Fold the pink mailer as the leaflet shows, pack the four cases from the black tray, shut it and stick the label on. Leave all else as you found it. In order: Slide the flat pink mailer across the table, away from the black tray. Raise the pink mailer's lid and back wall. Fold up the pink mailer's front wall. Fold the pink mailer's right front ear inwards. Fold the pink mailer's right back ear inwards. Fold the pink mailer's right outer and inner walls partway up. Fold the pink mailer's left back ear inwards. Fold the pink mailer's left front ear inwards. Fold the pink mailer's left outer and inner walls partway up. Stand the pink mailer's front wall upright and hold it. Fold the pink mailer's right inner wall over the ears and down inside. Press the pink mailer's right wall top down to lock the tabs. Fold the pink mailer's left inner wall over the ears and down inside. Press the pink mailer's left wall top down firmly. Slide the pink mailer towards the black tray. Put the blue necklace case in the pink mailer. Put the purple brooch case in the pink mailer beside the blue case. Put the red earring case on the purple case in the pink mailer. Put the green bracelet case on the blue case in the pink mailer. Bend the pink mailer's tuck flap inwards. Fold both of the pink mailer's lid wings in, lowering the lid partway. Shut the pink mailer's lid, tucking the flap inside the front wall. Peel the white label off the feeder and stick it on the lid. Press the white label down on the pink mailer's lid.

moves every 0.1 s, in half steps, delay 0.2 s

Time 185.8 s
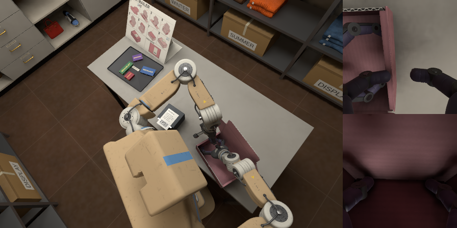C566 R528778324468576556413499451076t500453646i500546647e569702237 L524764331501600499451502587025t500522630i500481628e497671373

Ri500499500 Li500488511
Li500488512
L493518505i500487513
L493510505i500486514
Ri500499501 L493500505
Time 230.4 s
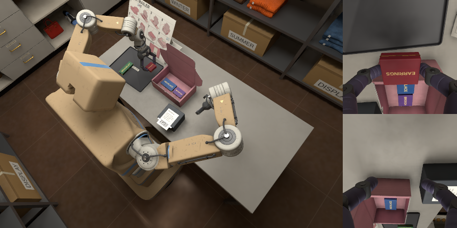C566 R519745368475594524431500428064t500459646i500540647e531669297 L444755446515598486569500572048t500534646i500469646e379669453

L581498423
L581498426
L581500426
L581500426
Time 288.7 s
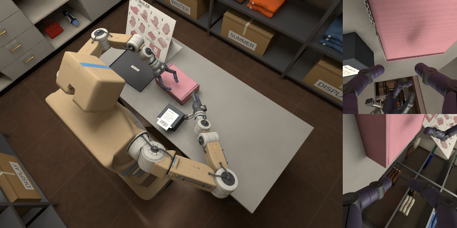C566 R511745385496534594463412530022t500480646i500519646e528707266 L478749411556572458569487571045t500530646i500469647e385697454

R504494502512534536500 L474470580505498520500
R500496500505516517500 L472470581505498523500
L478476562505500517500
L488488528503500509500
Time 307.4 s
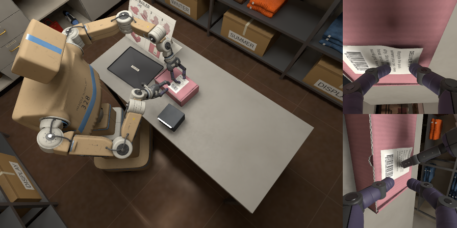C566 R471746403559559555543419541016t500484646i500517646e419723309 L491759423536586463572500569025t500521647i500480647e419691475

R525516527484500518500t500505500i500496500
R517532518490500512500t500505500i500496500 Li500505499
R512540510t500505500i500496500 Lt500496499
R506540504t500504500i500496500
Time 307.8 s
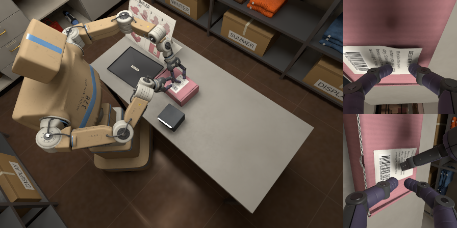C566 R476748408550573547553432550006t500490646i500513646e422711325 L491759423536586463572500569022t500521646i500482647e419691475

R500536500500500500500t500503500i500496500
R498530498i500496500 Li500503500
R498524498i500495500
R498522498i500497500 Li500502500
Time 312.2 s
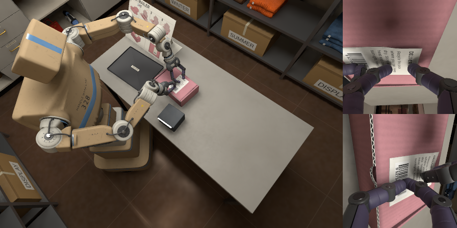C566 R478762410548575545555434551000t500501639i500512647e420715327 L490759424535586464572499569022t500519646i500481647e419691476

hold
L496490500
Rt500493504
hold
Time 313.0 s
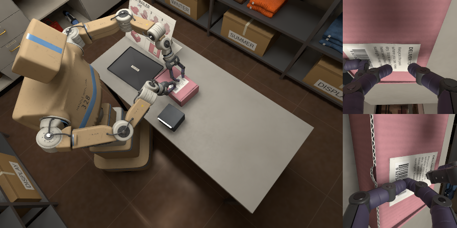C566 R478762410548575545555434551000t500501640i500512647e420715327 L489757424534587464572501569022t500520646i500481647e418690476

L498512494
L496510498
L496510500
L496512500
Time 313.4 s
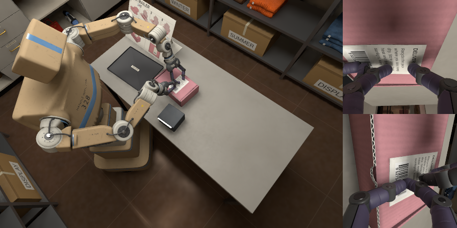C566 R478762410548575545555434551000t500501640i500512647e420715327 L490759422534587463573501568022t500520646i500481647e419691474

L496514498
Lt500501500
L494514498
Lt500502501
hold
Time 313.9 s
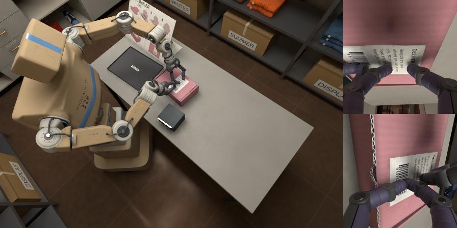C566 R478762410548575545555434551000t500501640i500512647e420715327 L490759422535586463573500568021t500519645i500481647e419692475

Rt500492504 Lt500506502i500495500
R498504498t500487504i500501499 L494510498t500507502
R498494498t500477505i500510500 L494504498t500508502i500496500
R496482498t500472505i500516501 L496494500t500508502
R496468496t500474505i500516501 L492478502t500509502
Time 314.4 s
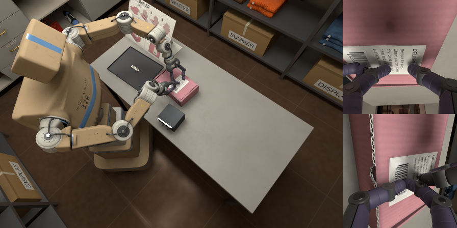C566 R478762410548575545555434551000t500499640i500512647e420715327 L490760422535586463573500568024t500520645i500479646e419692475

R499446482t500478505i500512501 L480446511t500507502i500497501
R503426466t500484504i500510500 L461424525t500499500i500496501
R514432442t500497502i500502500 L443428544t500496499i500498500
R522454427t500505500i500498500 L426450556i500500499
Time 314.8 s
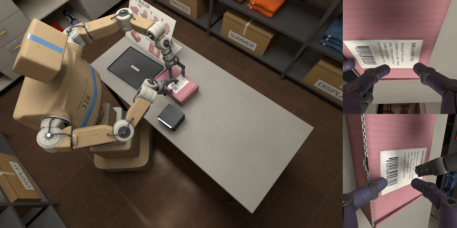C566 R478753407549575546555433551038t500471645i500526648e421713326 L487752424534587463573501568035t500528647i500477647e418689477

R528464419i500496500 L420460560
R530466417t500505499 L418462562t500499500i500501500
R530468417t500503500 L420464562e440484568
R528472421 L424466558e438474558
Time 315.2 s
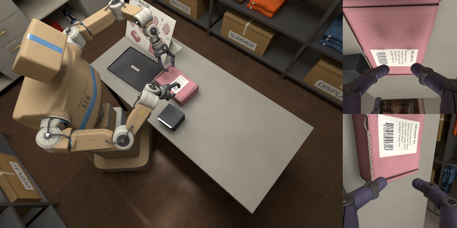C566 R484743392549574546554433551035t500473646i500525647e424708317 L472742436534586463573500569031t500524646i500477646e409685494

R515482450 L451478535e459476535
R505492480t500501500i500499499 Le488492510
L496498502
hold
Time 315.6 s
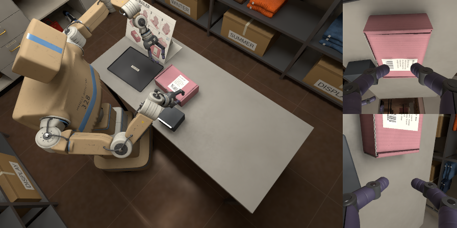C566 R489739379549574546554433551032t500476646i500524647e425705307 L460736446534586463573500568030t500524646i500477647e397680506

L496496498
hold
hold
hold
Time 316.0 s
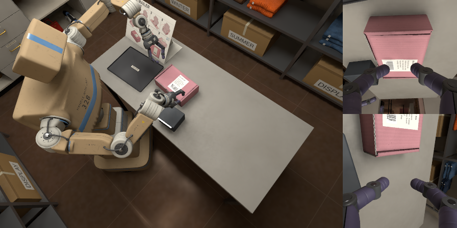C566 R489739379549575546554433551031t500476646i500523646e425705307 L460737446534587463573501568030t500524646i500477647e396680506

hold
hold
hold
hold
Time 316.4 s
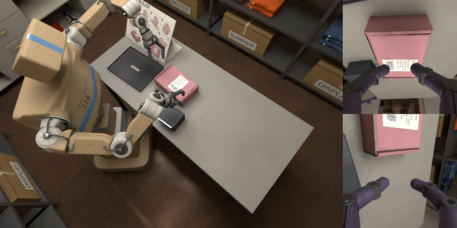C566 R489739379549575546554433551031t500476646i500523646e425705307 L460737446534587463573501568030t500524646i500477647e396680506

hold
hold
hold
hold
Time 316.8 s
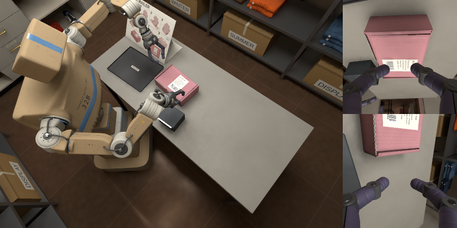C566 R489739379549575546554433551031t500476646i500523646e425705307 L460737446534587463573501568030t500524646i500477647e396680506

done
